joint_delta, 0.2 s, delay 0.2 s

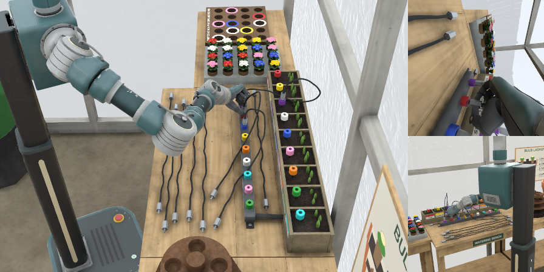R joints 51 45 -80 95 11 -35 7, 625 -126 60, 61 -31 -73, 48 88 2, 3, tips 16 33 107, 18 58 109, 6 45 63, -10 43 55, -22 42 51. Torso joints 763. Base. Camera -40 -1353 1192, 28 69 -67, 92 -40 -3

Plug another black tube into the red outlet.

R510500484491548509487497t503516491i504482489m500501499r500501500l500500500 B500500500
